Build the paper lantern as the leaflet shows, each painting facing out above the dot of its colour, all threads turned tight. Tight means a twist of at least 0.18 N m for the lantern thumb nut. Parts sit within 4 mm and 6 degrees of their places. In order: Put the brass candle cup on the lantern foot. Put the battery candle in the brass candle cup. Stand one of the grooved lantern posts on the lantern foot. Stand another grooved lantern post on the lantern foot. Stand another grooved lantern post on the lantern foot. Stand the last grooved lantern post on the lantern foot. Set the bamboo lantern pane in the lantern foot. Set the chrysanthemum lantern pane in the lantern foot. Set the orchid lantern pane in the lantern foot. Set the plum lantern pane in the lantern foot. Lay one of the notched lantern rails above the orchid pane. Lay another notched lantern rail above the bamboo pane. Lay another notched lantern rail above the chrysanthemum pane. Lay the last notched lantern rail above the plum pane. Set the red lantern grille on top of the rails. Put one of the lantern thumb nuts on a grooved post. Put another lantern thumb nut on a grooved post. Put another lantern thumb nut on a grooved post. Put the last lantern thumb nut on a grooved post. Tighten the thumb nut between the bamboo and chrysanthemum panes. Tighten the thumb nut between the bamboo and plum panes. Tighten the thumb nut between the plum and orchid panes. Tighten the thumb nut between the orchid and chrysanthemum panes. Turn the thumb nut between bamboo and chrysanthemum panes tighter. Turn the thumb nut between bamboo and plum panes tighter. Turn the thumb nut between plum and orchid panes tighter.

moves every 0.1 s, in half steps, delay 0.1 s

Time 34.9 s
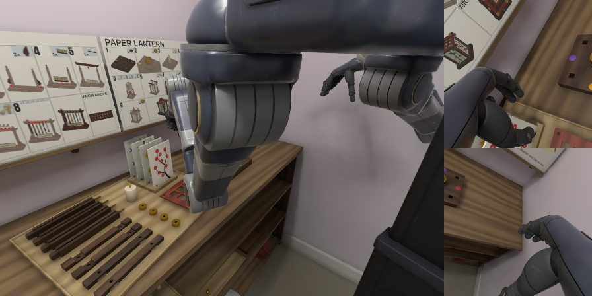C524 R613533459500600500446500584096t515488623i521606624m504606625r487607622l472604602e658541400 L467570437501600504532504405047t515485624i523422626m506422625r490460566l478461560e495572356

L415486431496466498500
L414494430497466500500
L414496430497466500500
L415498431497466500500
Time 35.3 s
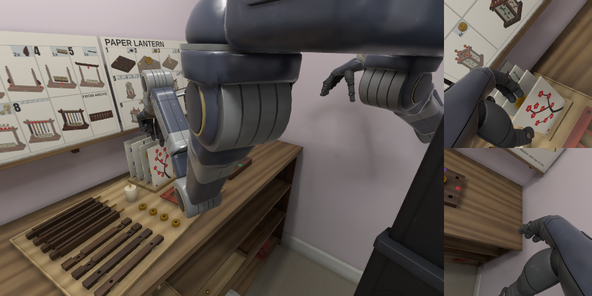C524 R613533459500600500446500584096t515488623i521606624m504606625r487607622l472604602e658541400 L448568422501600503555502417047t515485624i523422626m506422625r490460566l478461560e491572354

L417508433496466501500
L422526439496468501500
L440556452497476500500
L463584469500486500500
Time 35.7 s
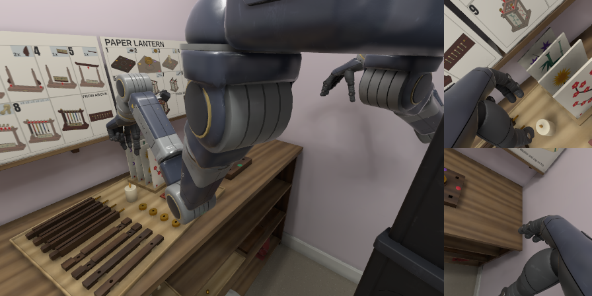C524 R613533459500600500446500584096t515488623i521606624m504606625r487607622l472604602e658541400 L431572408501600500574500433047t515484624i523422626m506422625r490460566l478461560e487573351

L482596484
L496594493499498501500
L500576497
L501554499501500501500
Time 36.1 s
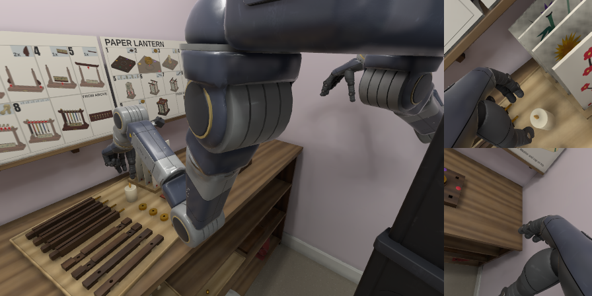C524 R613533459500600500446500584096t515488623i521606624m504606625r487607622l472604602e658541400 L427592405501600499577499436047t515485624i523422626m506422625r490460566l478461560e492579341

L501528499
hold
hold
hold
L501512499
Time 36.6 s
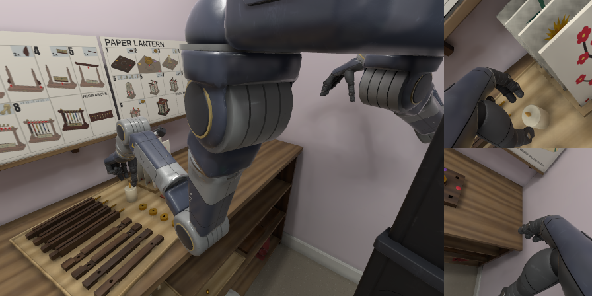C524 R613533459500600500446500584096t515488623i521606624m504606625r487607622l472604602e658541400 L428597406500600500577500436047t515485624i523422626m506422625r490460566l478461560e495581338

L501528499
L501534499
L500532497500498500500
L500528497
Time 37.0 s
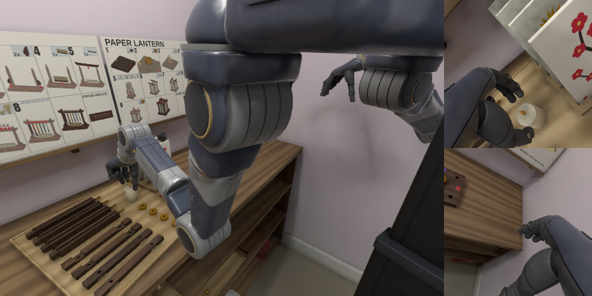C524 R613533459500600500446500584096t515488623i521606624m504606625r487607622l472604602e658541400 L428602406500600500577500436047t515485624i523422626m506422625r490460566l478461560e496581336

L500520497500500500500
L499510499
hold
hold
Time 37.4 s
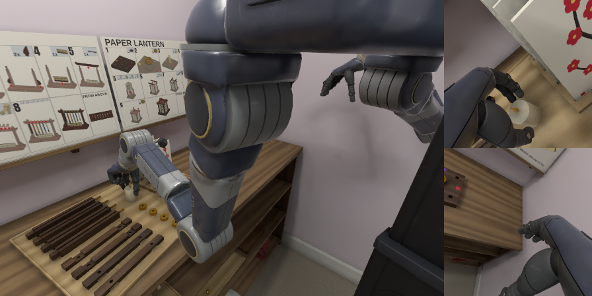C524 R613533459500600500446500584096t515488623i521606624m504606625r487607622l472604602e658541400 L428607406500600500577500436047t515485624i523422626m506422625r490460566l478461560e497582335

hold
Lt500495500i500505500m500505500
hold
Li500505500m500505500
Lt500496500i500506500m500505500
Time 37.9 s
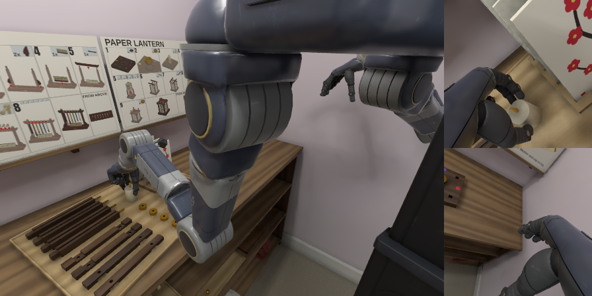C524 R613533459500600500446500584096t515488623i521606624m504606625r487607622l472604602e658541400 L428607406500600500577500436039t515480624i523426626m506427625r490460566l478461560e497582335

Li500506500m500505500
Lt500496500i500506500m500505500
Lt500498500i500502500m500501500
Lt500491498i500504498m500503498r500500498l501499498
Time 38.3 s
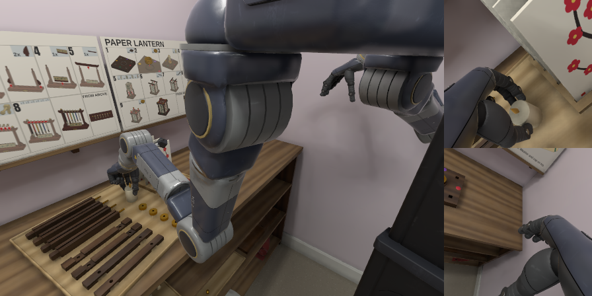C524 R613533459500600500446500584096t515488623i521606624m504606625r487607622l472604602e658541400 L428607406500600500577500436033t515479625i524431626m506431626r490460566l478461560e497582335

Lt501484496i499507497m500506497r500500497
Lt501482496i499508498r500500497l501499497
L500484497i499509498m500508498r500500497
L500458497r500500497l500500498
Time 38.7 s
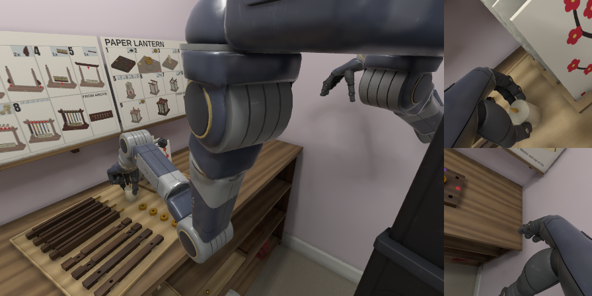C524 R613533459500600500446500584096t515488623i521606624m504606625r487607622l472604602e658541400 L428606406500600500577500436031t515477624i524431625m506431625r490460563l479460557e497582335

L499430499r500500497l500500498
L499406499t502484496r500500497l500500498
L500394497
L500392497r500499497l500499498
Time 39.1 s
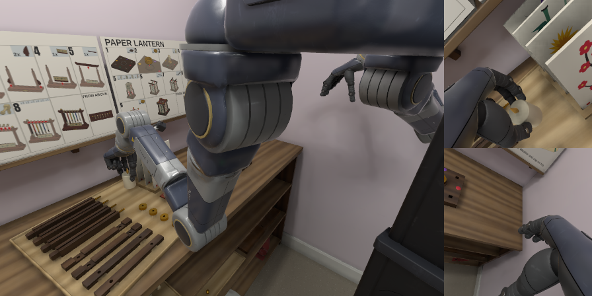C524 R613533459500600500446500584096t515488623i521606624m504606625r487607622l472604602e658541400 L428590406500600500577500436031t515477624i524432625m506431625r490460560l479460554e494580340

L500394500
L501394501500502500500
L516402512500508500500r499499498l500499498
L540418531500516500500
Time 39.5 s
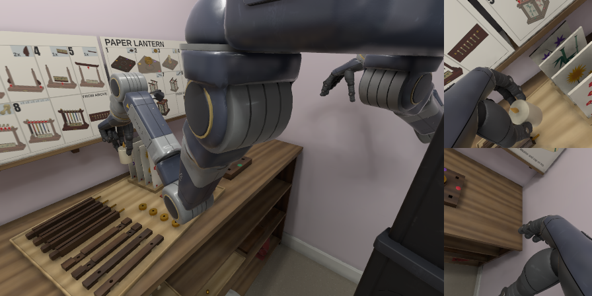C524 R613533459500600500446500584096t515488623i521606624m504606625r487607622l472604602e658541400 L428567407500600500576501435031t516477624i524432625m506431625r490459557l478459552e486573350

L562444549499524499500
L574474560499530499500
L579492566500532500500
L579498566501532499500
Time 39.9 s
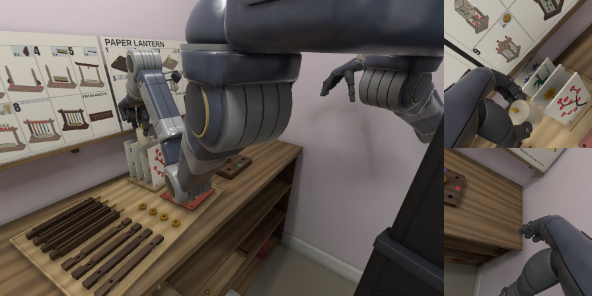C524 R613533459500600500446500584096t515488623i521606624m504606625r487607622l472604602e658541400 L442557418500600499563500422031t516477624i524432625m506431625r490458556l478458551e485566359

L581500564501532499500
L581502564501534499500
L579506566501534499500
L579514566501532499500
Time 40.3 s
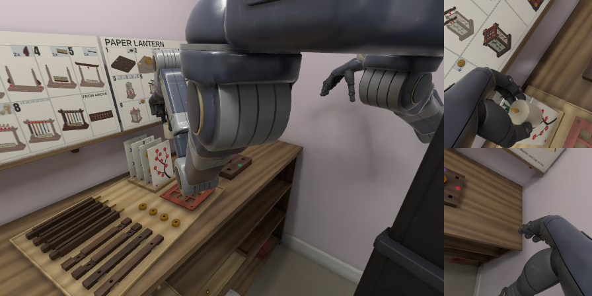C524 R613533459500600500446500584096t515488623i521606624m504606625r487607622l472604602e658541400 L460557433500600499541499409031t516477624i524432625m506431625r490458556l478458551e489564363

L578526564501530501500
L575536561501530501500
L571544557501530499500
L570548555501528499500
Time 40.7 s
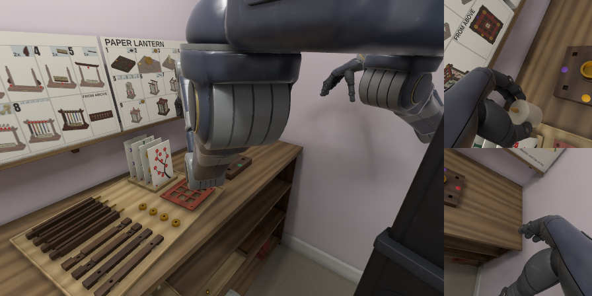C524 R613533459500600500446500584096t515488623i521606624m504606625r487607622l472604602e658541400 L478564448500600499518499402031t516477624i524432625m506431625r490458556l478458551e494563366

L570550555501528499500
L571552557501528499500
L568552557503528500500
L568552557503528500500
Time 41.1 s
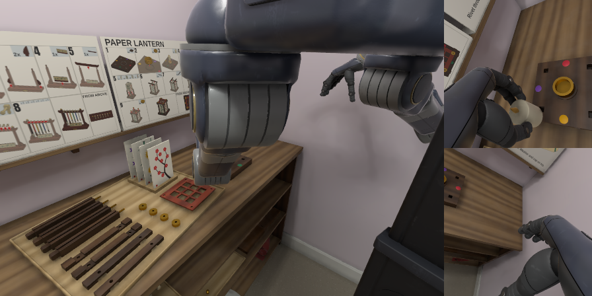C524 R613533459500600500446500584096t515488623i521606624m504606625r487607622l472604602e658541400 L493575461500600499497499400031t516477624i524432625m506431625r490458556l478458551e498562368

L566552554503528500500
L562554549503526500500
L545554537501518499500
L522548518501508499500
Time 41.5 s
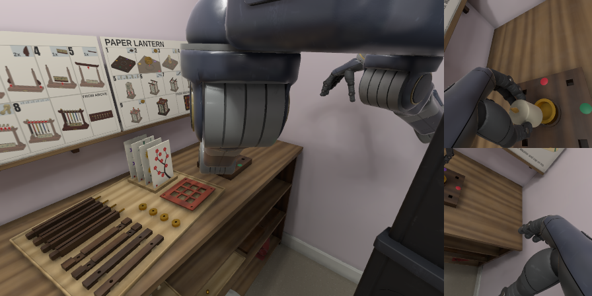C524 R613533459500600500446500584096t515488623i521606624m504606625r487607622l472604602e658541400 L508588472500600499477499403031t516477624i524432625m506431625r490458556l478458551e502557373

L506534503503502500500
L499516499
hold
L497498497501500499500
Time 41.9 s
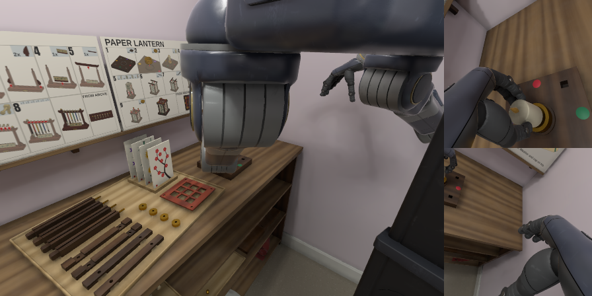C524 R613533459500600500446500584096t515488623i521606624m504606625r487607622l472604602e658541400 L509594474500600500475500403031t516477624i524432625m506431625r490458556l478458551e503557374

hold
L500498497
L501500499
L501504499500500503500
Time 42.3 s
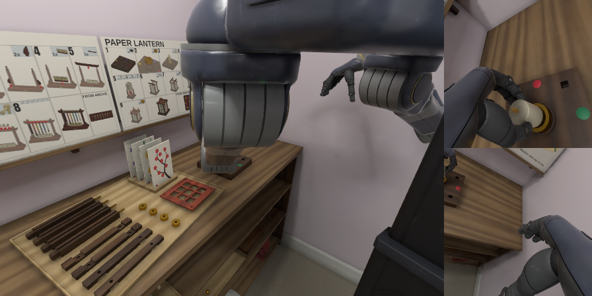C524 R613533459500600500446500584096t515488623i521606624m504606625r487607622l472604602e658541400 L509594474501600500475500403031t516477624i524432625m506431625r490458556l478458551e503557373

L501506499498500504500
L501508499
L500510497
L500514497
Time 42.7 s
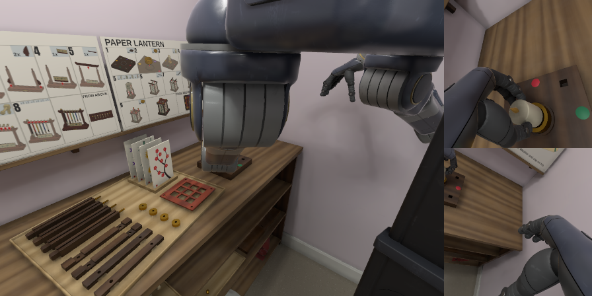C524 R613533459500600500446500584096t515488623i521606624m504606625r487607622l472604602e658541400 L510596475499600499475499403031t516477624i524432625m506431625r490458556l478458551e503556374

L499518496
L499518496
L500512497
hold
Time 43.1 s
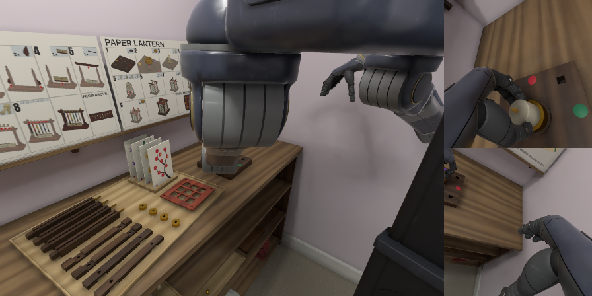C524 R613533459500600500446500584096t515488623i521606624m504606625r487607622l472604602e658541400 L510600474499600499475499403031t516477624i524432625m506431625r490458556l478458551e503557373

hold
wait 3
L499498496
hold
hold
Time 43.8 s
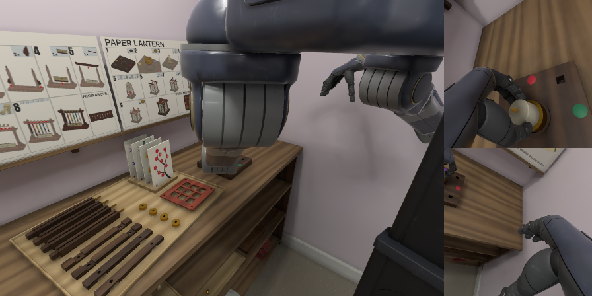C524 R613533459500600500446500584096t515488623i521606624m504606625r487607622l472604602e658541400 L510600474499600499475499403031t516477624i524432625m506431625r490458556l478458551e503557373

hold
Lt501492498i499505499m500504498
Lt499500500i500501500m500501500
Lt500501500i500498500m500498500
Lt500502500i500497500m500497500
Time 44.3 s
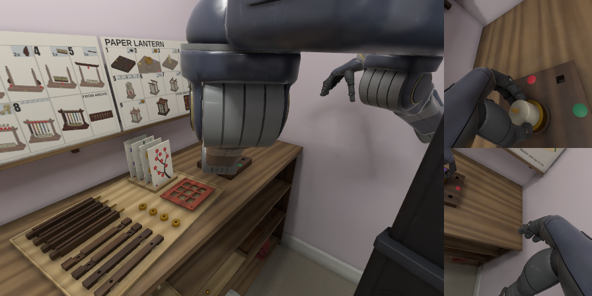C524 R613533459500600500446500584096t515488623i521606624m504606625r487607622l472604602e658541400 L510600474499600499475499403034t515479624i524431625m506431625r490458556l478458551e503557373

Lt500503500i500496500m500496500
Lt500506500i500493500m500493500r500501502l500501501
Lt500504500i500494500r500501506l500500503
Lm500496500r500501505l500501503
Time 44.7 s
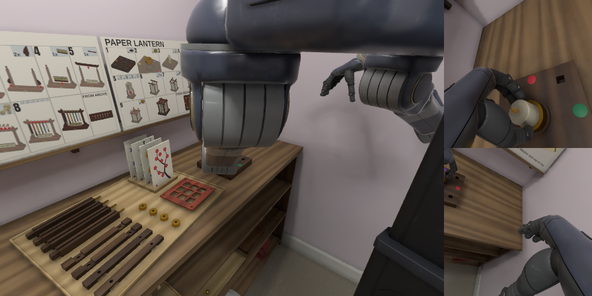C524 R613533459500600500446500584096t515488623i521606624m504606625r487607622l472604602e658541400 L510600474499600499475499403044t515483624i524425625m506425625r490459557l478459552e503557373

Li500498500m500498500l501502506
Lr500500502
Lr500500502l500500503
L500496497r500500502l500500502
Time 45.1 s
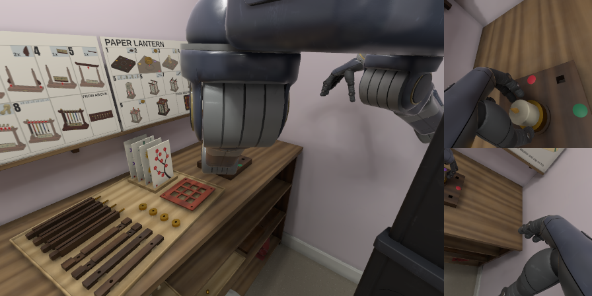C524 R613533459500600500446500584096t515488623i521606624m504606625r487607622l472604602e658541400 L510600474499600499475499403048t515484624i524422625m506422625r490459562l478461558e503557373

L499482496r500500502
L497458497r500500502
L490444480500496500500r500500502
L475442449500488500500e500532473
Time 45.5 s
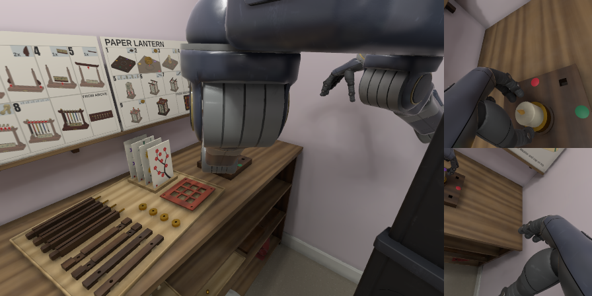C524 R613533459500600500446500584096t515488623i521606624m504606625r487607622l472604602e658541400 L509594474499600500475499403048t515484624i524422625m506422625r490459565l478461559e503557373

L462458420500480500500
L453476407500476500500
L451490402499474499500
L451496402499474499500
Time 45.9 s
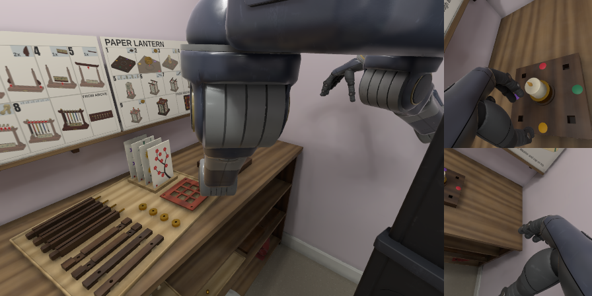C524 R613533459500600500446500584096t515488623i521606624m504606625r487607622l472604602e659541400 L501586457499600500490500401048t515484624i524422625m506422625r490460566l478461559e502567364

L451496402497474500500
L451496402497476500500
L451496402499476499500
L452496400500474500500
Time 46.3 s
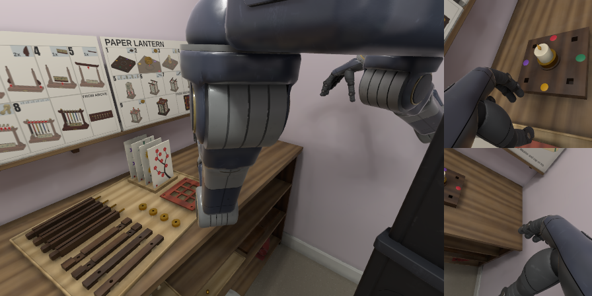C524 R613533459500600500446500584096t515488623i521606624m504606625r487607622l472604602e658541400 L490585436499600500509500400048t515484624i524422625m506422625r490460566l478461559e502577349

L451496402499474501500
L451496402497474500500
L445498404497474500500
L437500411499474499500
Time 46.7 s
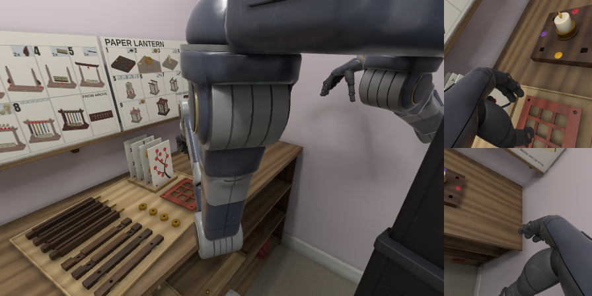C524 R613533459500600500446500584096t515488623i521606624m504606625r487607622l472604602e658541400 L480584416499600500528500404048t515484624i524422625m506422625r490460566l478461559e503582336

L426504422499474499500
L414506435500476500500
L406510451499478501500
L400512462499478501500
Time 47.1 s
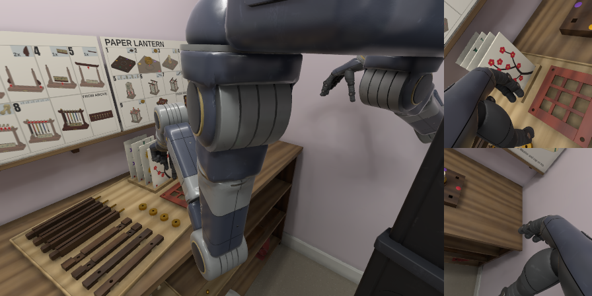C524 R613533459500600500446500584096t515488623i521606624m504606625r487607622l472604602e658541400 L463585400500600500546500411048t515484624i524422625m506422625r490460566l478461559e504585327

L398514466500478500500
L398514466500478500500
L398512469500478500500
L398512469501478501500
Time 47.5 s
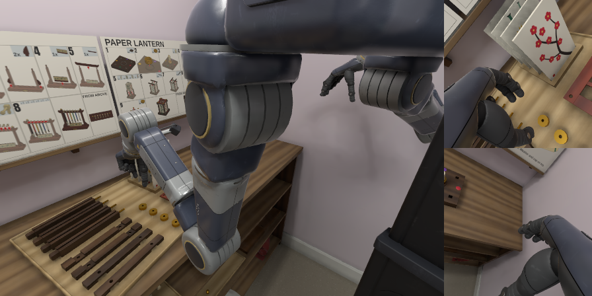C524 R613533459500600500446500584096t515488623i521606624m504606625r487607622l472604602e658541400 L440588393500600500560499420048t515484624i524422625m506422625r490460566l478461559e500584330

L400514467501480501500
L400514467499480501500
L400512467499478501500
L400512467501478501500
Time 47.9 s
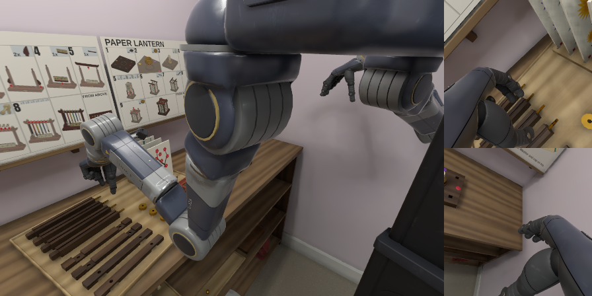C524 R613533459500600500446500584096t515488623i521606624m504606625r487607622l472604602e658541400 L418591387501600499572499430048t515484624i524422625m506422625r490460566l478461559e493581336

L398514466501478501500e458478528
L397514467501478501500
L402516470501478501500
L411524471500480503500
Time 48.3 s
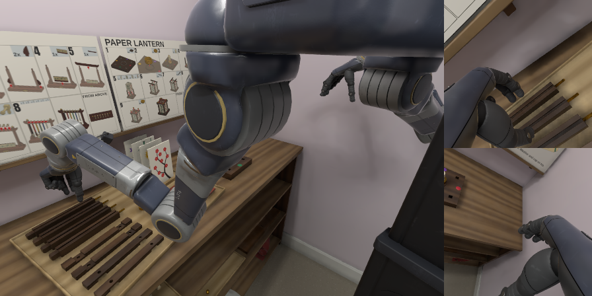C524 R613533459500600500446500584096t515488623i521606624m504606625r487607622l472604602e658541400 L395595380501600500582499443048t515484624i524422625m506422625r490460566l478461559e483576342

L434534479500486503500
L468542489
L490534495
L501516499500498500500
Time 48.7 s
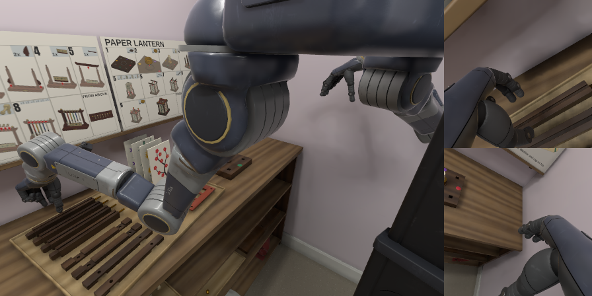C524 R612533459500600500446500584096t515488623i521606624m504606625r487607622l472604602e658541400 L384602377501600500587500450048t515484624i524422625m506422625r490460566l478461559e476573343

hold
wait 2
L499500499
Lt500496500i500504500m500504500
L499504499t500495500i500505500m500505500
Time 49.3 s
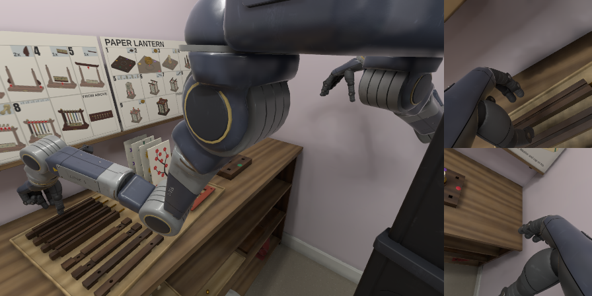C524 R613533459500600500446500584096t515488623i521606624m504606625r487607622l472604602e658541400 L384604377501600500587500451048t515484624i524422625m506422625r490460566l478461559e477573342

L500508500i500505500m500505500
L500510500t500496500i500505500m500505500
L500510500500502503500t500497500
L500510500t500501500i499500500m501500500
